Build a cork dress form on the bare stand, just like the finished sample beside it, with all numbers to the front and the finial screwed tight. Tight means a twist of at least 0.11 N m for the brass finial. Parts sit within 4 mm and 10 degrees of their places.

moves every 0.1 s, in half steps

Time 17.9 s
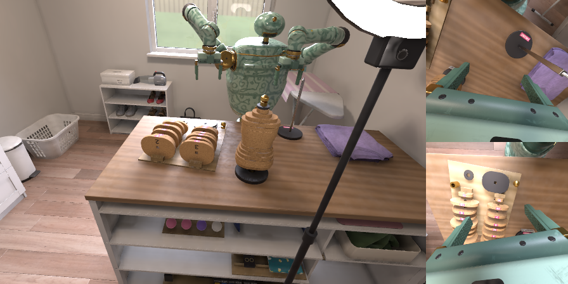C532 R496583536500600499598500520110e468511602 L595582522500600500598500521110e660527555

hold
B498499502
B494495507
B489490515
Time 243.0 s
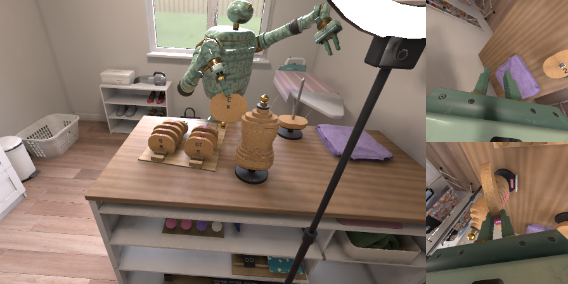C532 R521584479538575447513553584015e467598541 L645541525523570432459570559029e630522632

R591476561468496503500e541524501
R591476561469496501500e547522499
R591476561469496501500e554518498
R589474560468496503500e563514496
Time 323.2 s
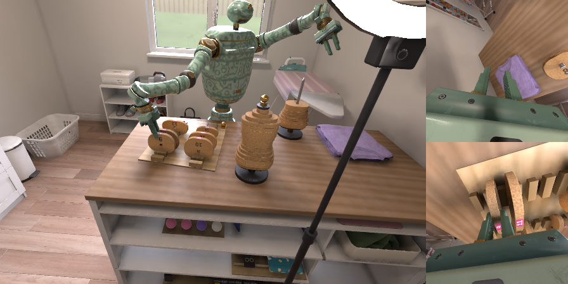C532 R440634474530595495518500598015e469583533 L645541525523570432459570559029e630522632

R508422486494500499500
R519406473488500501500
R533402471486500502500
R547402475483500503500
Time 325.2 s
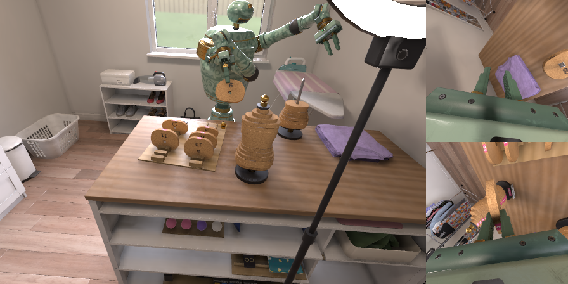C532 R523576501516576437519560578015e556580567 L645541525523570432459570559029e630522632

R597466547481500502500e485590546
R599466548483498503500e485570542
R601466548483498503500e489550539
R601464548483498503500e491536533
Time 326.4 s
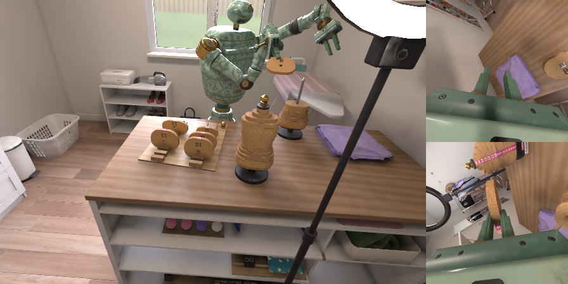C532 R585555532508544411513588545015e554598582 L645541525523570432459570559029e630522632

R605500550471492506500e495502491
R604510547468490507500
R597526542466488507500
R590536539465486508500
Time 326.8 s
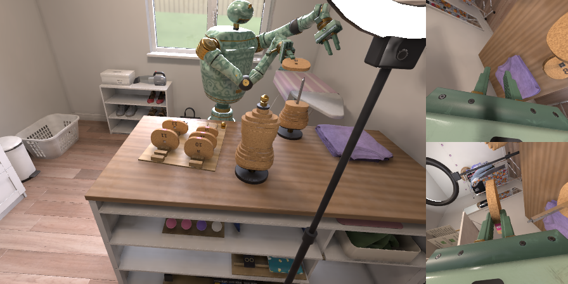C532 R603557541511525404508596526015e553599579 L645541525523570432459570559029e630522632

R581546535465484508500
R570552530468484507500
R552556521477488507500
R534554513485492504500e485510484
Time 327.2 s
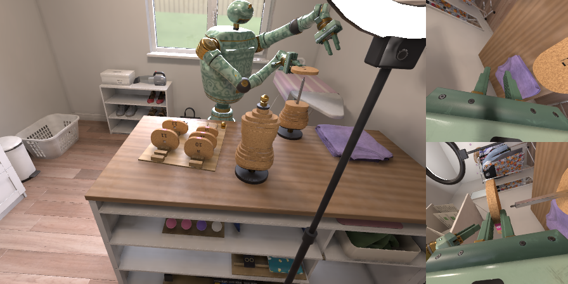C532 R618568548520502402501600502015e549601575 L645541525523570432459570559029e630522632

R516536507492494503500
hold
hold
hold
hold
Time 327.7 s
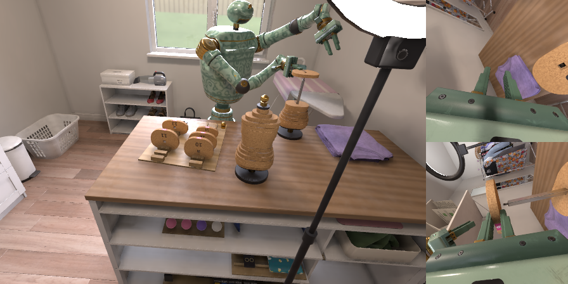C532 R620571548522500403500600500015e548602574 L645541525523570432459570559029e630522632

hold
R498510499
R496520498
R496522498
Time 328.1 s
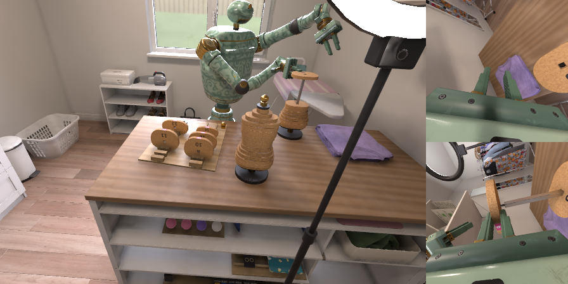C532 R619574548522500403500600500015e547603573 L645541525523570432459570559029e630522632

R498518499
R500516500
R500516500
hold
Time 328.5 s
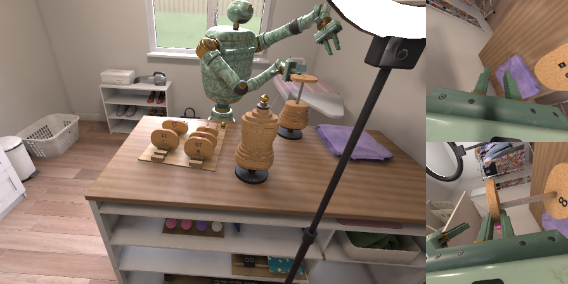C532 R619578548522500402500600500015e546604574 L645541525523570432459570559029e630522632

hold
hold
R499524502
R499550502
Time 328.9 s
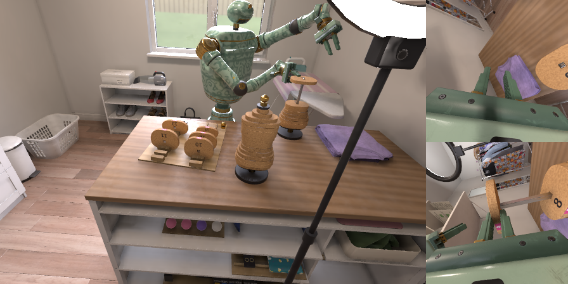C532 R619581548522500402500600500015e545605574 L645541525523570432459570559029e630522632

R500572500500500500500
R500584500e479522508
R500584500e481520507
R500576500e485518509
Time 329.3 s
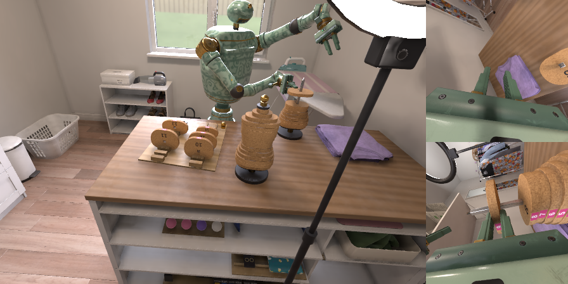C532 R619598548522500402500600500015e541610576 L645541525523570432459570559029e630522632

R499564502e490516508
R500542500500500500510
R500522500500500500506
hold
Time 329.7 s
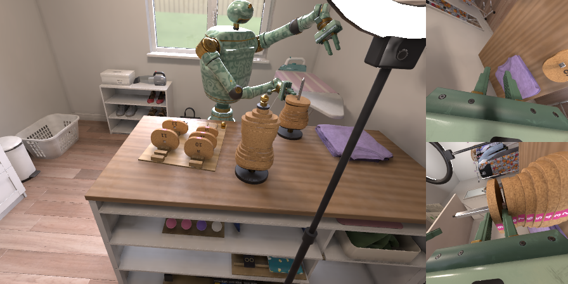C532 R619607548522500402500600500021e539613577 L645541525523570432459570559029e630522632

R499500502
R499498502
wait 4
R499496502
hold
hold
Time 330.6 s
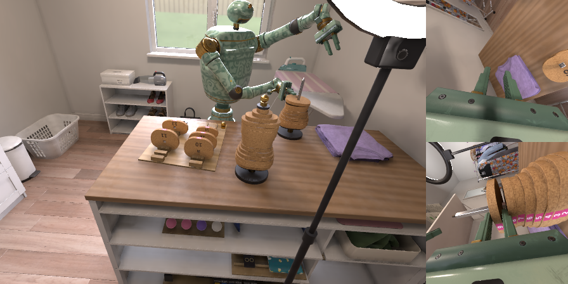C532 R619607548522500402500600500022e539613577 L645541525523570432459570559029e630522632

R491496520500498500500
R485494537500496500500
R480476544
R476458538501498498500
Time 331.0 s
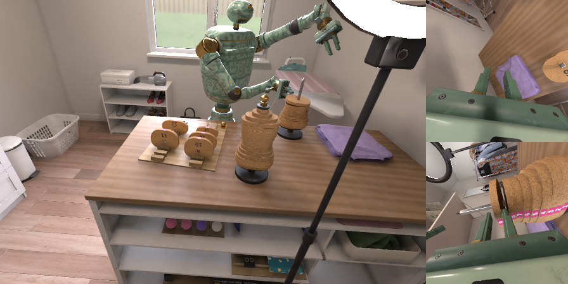C532 R617605553524501403499600501022e537615579 L645541525523570432459570559029e630522632

R453458511513500495500
R426476479525502494503
R412500453530504492500e441532480
R407520440535506492500e433532478
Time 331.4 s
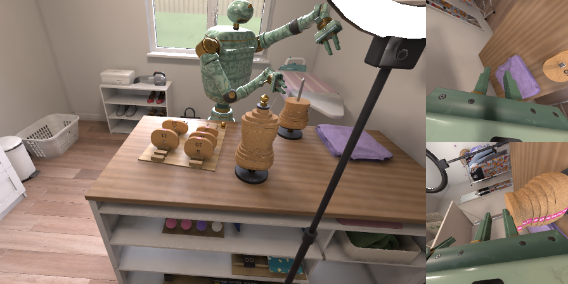C532 R603600551524515404504599516024e529620577 L645541525523570432459570559029e630522632

R408528436536506492500
R408528436536504492500
R406528437535504492500
R405528439534504493503e429520496
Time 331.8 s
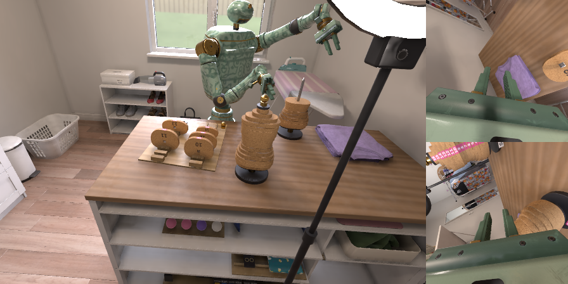C532 R584605537523538411510591541024e514626575 L645541525523570432459570559029e630522632

R405528439534504493500e434516496
R407524440533504491500e439512499
R407522440533504491500e444510503
R406520441532502493500e450506504
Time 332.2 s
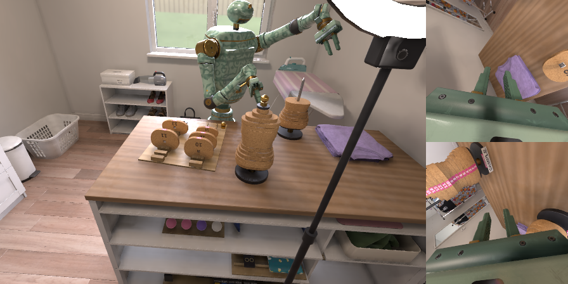C532 R565611524524558422516577562027e500629574 L645541525523570432459570559029e630522632

R405518443531502494500e457504502
R407516444529502494500e466502498
R408516442528500491500
R406516441527500493503
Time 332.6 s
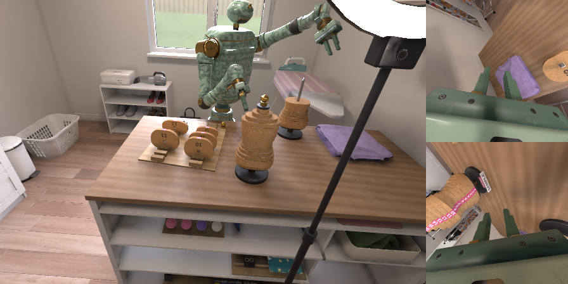C532 R545615511528573437520559578027e491630574 L645541525523570432459570559029e630522632

R405512443527500493500
R407510444526500492500
R407510444526498492500
R407508444526498492500
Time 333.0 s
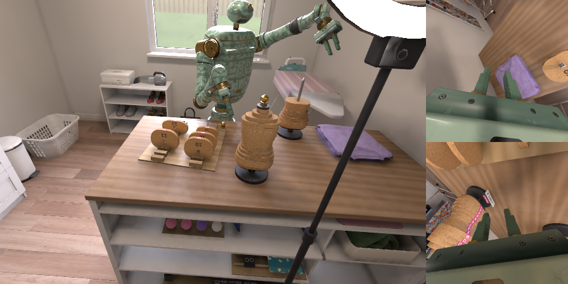C532 R525618499533582454522541588030e484626567 L645541525523570432459570559029e630522632

R406506446523498493500e420460454
R406506446521498492500e411452459
R406504446521498492500e432452462
R404502445522496490500e454452461
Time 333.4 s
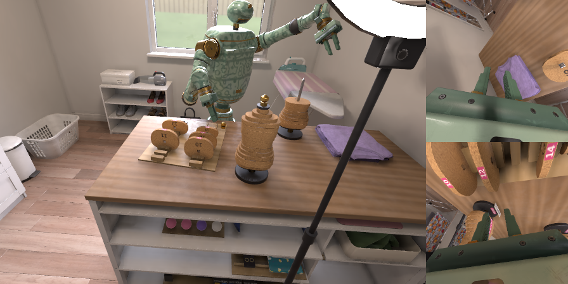C532 R505620487539587469522524595030e469617558 L645541525523570432459570559029e630522632

R404500445520496489500e466450458
R406500446518496490500e473444457
R408504447517496492500e482438452
R416508448516496494500e493434448
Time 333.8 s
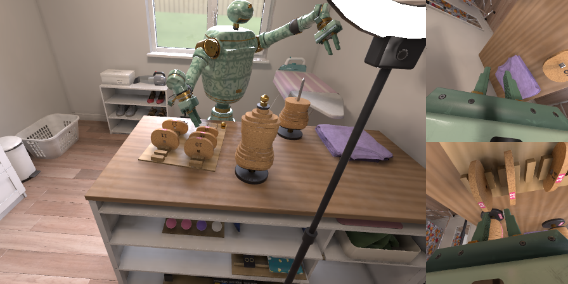C532 R485620475547587484520508598030e463605548 L645541525523570432459570558029e630522632

R442522458513498495500
R470532469510500498500
R490524484
hold
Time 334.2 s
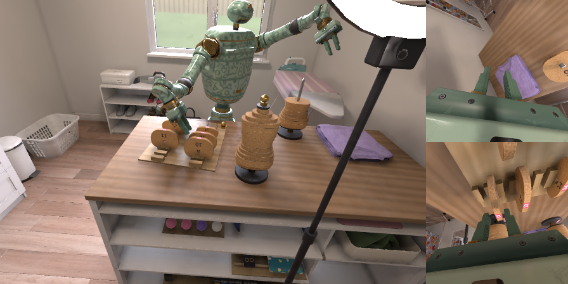C532 R477625468550586491518499598030e464596541 L645541525523570432459570559029e630522632

R500502500
hold
hold
hold
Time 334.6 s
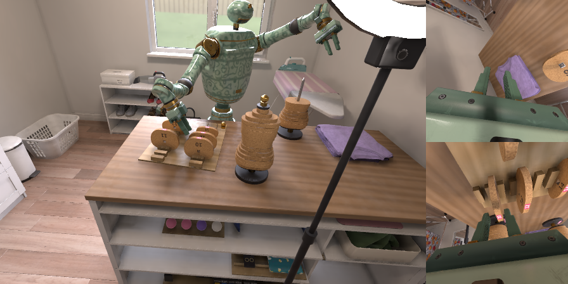C532 R477626468549587491519500598030e464596541 L645541525523570432459570559029e630522632

hold
R501500503
hold
hold
hold
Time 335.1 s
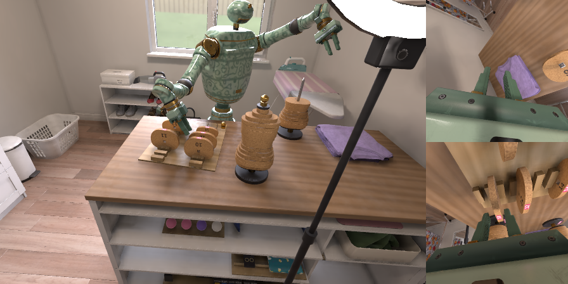C532 R477626468549587491519500598030e464596541 L645541525523570432459570559029e630522632

R510518498499500497497
R518536495
R522544495499500497500
R520540496499500497500
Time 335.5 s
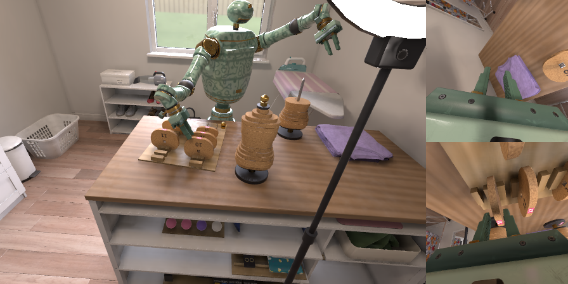C532 R480632467550586491519500598027e466598542 L645541525523570432459570559029e630522632

R512524499
hold
R499500502
hold
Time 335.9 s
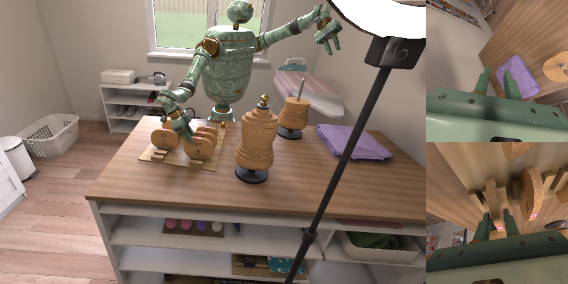C532 R481636467551585490519500598027e467600542 L645541525523570432459570559029e630522632

hold
R500498500500500500480
hold
hold
hold
